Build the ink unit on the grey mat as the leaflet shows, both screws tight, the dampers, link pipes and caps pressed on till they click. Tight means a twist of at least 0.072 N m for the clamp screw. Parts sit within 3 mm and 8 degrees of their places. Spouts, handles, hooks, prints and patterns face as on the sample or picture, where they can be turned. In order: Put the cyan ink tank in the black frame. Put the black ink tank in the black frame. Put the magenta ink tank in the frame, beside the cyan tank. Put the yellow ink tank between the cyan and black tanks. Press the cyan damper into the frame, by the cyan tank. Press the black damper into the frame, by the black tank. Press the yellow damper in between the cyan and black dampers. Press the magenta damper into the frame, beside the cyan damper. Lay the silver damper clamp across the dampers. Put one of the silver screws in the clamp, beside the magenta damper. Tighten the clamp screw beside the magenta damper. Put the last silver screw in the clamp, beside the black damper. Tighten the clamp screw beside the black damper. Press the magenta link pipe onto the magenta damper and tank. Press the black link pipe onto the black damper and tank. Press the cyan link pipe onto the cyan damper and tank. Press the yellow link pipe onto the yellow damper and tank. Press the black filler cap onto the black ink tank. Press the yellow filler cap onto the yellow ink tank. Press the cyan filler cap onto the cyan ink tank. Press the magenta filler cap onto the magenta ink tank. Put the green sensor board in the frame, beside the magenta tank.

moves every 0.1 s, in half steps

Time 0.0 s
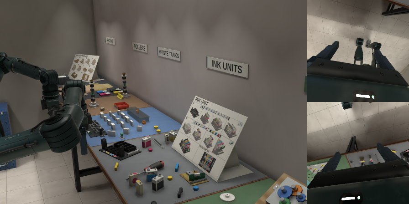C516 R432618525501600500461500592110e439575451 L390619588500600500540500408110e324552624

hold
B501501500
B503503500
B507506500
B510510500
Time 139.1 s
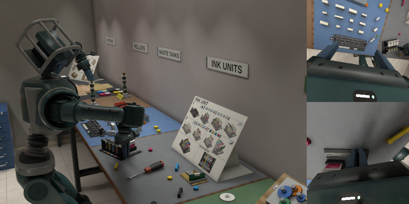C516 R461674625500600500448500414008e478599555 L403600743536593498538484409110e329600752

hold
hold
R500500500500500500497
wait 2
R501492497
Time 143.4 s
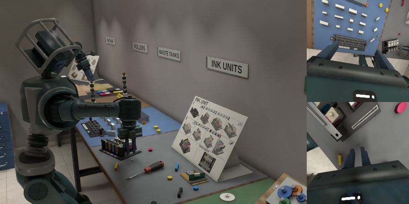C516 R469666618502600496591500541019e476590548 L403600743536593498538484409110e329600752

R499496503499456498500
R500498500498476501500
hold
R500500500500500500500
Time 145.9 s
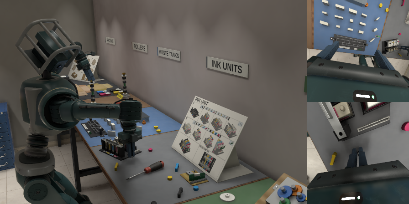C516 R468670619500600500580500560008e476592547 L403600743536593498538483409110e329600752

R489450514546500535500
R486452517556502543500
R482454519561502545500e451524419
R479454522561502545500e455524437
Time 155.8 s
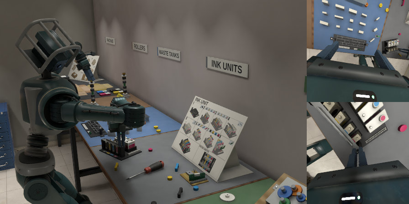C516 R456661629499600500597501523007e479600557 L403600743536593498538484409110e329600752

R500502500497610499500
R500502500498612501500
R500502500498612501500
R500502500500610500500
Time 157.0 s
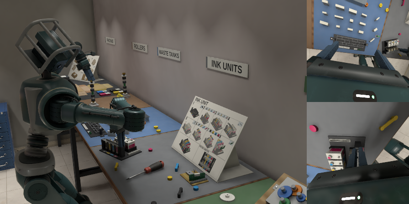C516 R456661629500600500442500419007e478603557 L403600743536593498538484409110e329600752

R498502501500544500500
hold
hold
hold
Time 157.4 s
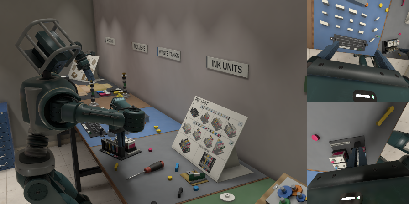C516 R456661629501600500433500426007e478604557 L403600743536593498538484409110e329600752

R498502501501498502508
R498500501501492502500
R500500500500454500500
R500498500500414500500
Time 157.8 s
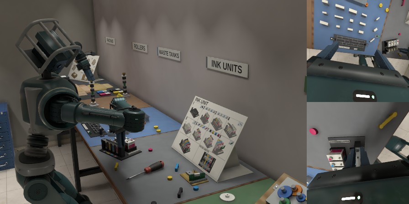C516 R456661629500600500451500413015e478604557 L403600743536593498538484409110e329600752

R500500500500394500500e503486501
R500500500503392501500
R500500500503390501500
R500498500502390499500
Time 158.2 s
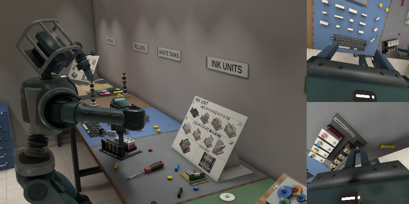C516 R456661629499600500528500404015e478602557 L403600743536593498538484409110e329600752

R500500500502390499500
R500500500500390500500e502490504
R500500500500390500500
R500500500503390501500
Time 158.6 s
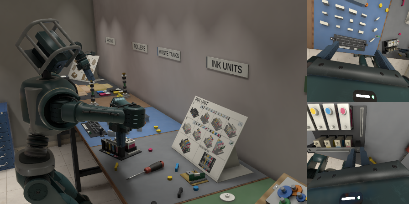C516 R456661629500600500589500454015e479601557 L403600743536593498538484409110e329600752

R500500500503390501500
R502500499502390499500
R500500500500390500500e502490504
R500500500500390500500
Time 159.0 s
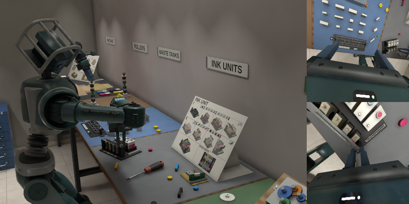C516 R456661629500600499595500532015e479600557 L403599743536593498538484409110e329600752

R500500500503390501500
R500500500503392501500
R500500500500390500500e503488501
R500500500500390500500
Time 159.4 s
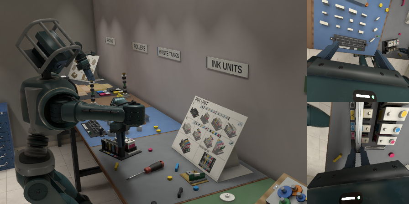C516 R456661629500600499542501591015e479598558 L403600743536593498538484409110e329600752

R500500500502390499500
R500500500503392501500
R500500500500390500500
R500500500500390500500e503488501
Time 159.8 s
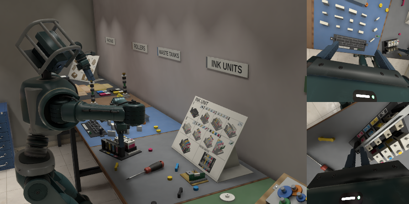C516 R456661629500600499464501593015e479598558 L403599743536593498538484409110e329600752

R500500500502390499500
R500500500503390501500
R500500500500390500500
R500500500500398500500
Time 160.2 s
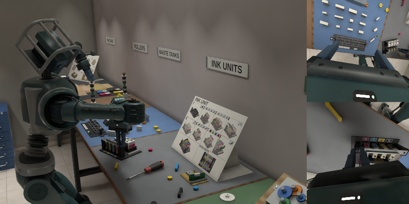C516 R456661629500600500408500540015e479596558 L403600743536593498538484409110e329600752

R500500500500436500500
R502500499500476500500
R502500499500496500500
R500500500
R500500500500500500492
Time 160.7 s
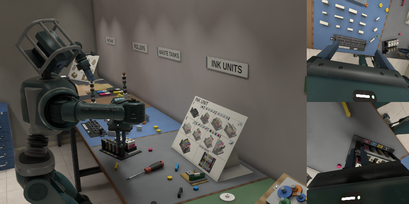C516 R456661629500600500402500521015e479596558 L403600743536593498538484409110e329600752

hold
R500500500
hold
R500500500500508500500
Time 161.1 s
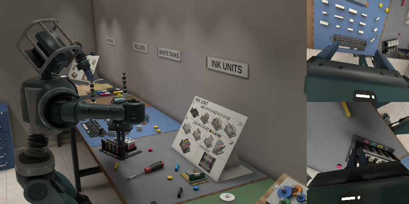C516 R456661629500600499402500521008e479596558 L403600743536593498538484409110e329600752

R500500500500546500497
R500500500500586500500e500498500
R500500500500604500500
R500500500497608499500
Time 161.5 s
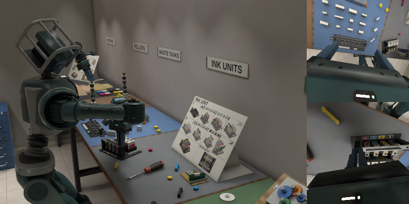C516 R456661629500600500425500566008e479596558 L403599743536593498538484409110e329600752

R500500500497610499500
R500500500498610501500
R500500500500610500500e499504498
R500500500499610498500
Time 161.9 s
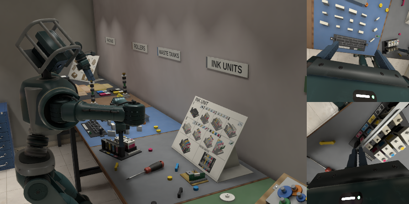C516 R456661629500600500496500600008e479598558 L403600743536593498538484409110e329600752

R500500500497610499500
R500500500498610501500e500504500
R500500500500610500500
R499500498500610500500
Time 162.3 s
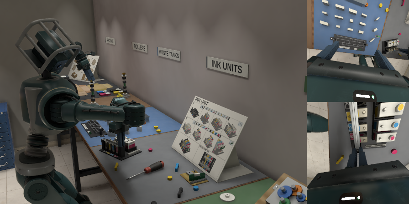C516 R456661629500600500569500572008e479599558 L403600743536593498538484409110e329600752

R499500498498610501500
R500500500497610499500e502500499
R500500500497608499500
R500500500498608501500
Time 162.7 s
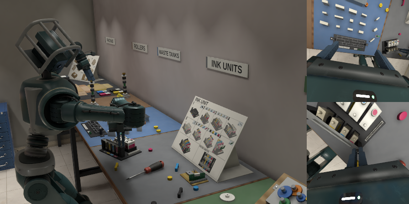C516 R456661629500600499600500501007e479600557 L403600743536593498538484409110e329600752

R500500500500610500500
R500500500499610498500
R500500500497610499500e501500502
R500500500498610501500
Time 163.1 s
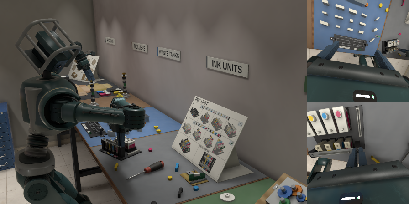C516 R456661629500600499570500428007e478601557 L403599743536593498538484409110e329600752

R500500500500610500500
R500500500499610498500
R498500501497610499500
R499500503498610501500e501502502
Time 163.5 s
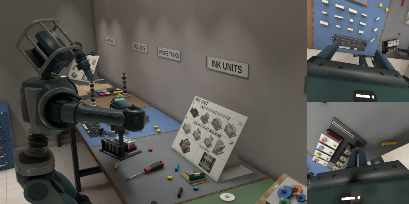C516 R456661629500600500496500400007e478603557 L403600743536593498538484409110e329600752

R501500502500608500500
R500498500500602500500
R500498500498566501500
hold
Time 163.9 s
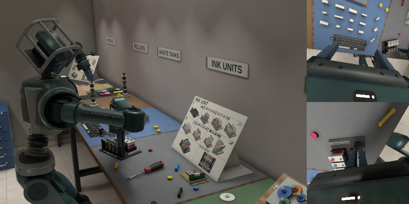C516 R456661629500600500435500424007e478604557 L403600743536593498538484409110e329600752

R500500500500504500500
hold
hold
R500498500500498500508
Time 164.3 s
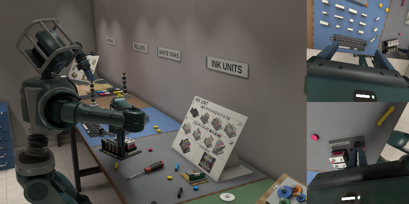C516 R456661629500600500433500425007e478604557 L403600743536593498538484409110e329600752

hold
R500498500500500500500
hold
R500500500500494500500
